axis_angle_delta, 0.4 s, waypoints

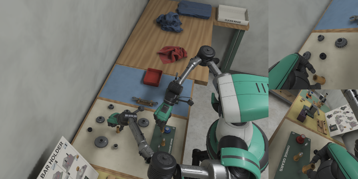R 363 -51 102, 0 2 -100, 34 94 2, 4, tips 15 34 124, 16 59 126, 7 45 63, -10 43 55, -22 42 51. L 606 -19 47, 0 0 -100, -83 55 0, 16, tips 15 -25 124, 16 -69 126, 7 -44 74, -10 -40 66, -21 -39 60. Base. Camera 344 766 1142, 16 -70 -70, -96 -26 4

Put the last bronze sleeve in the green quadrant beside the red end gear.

right position: 0.0 0.0 -3.0; gripper: 0.0; thumb: 0.3 1.6 -0.5; index: 0.2 -1.5 -0.6; middle: 0.0 0.0 0.0; ring: 0.0 0.0 0.0; little: 0.0 0.0 0.0
left position: 0.0 0.1 -0.8; rotation: -0.66 -0.43 -0.62 0.1; gripper: 1.6; thumb: 0.0 0.0 0.0; index: 0.0 0.0 0.0; middle: 0.0 0.0 0.0; ring: 0.0 0.0 0.0; little: 0.0 0.0 0.0
base: 0.0 0.0 0.0
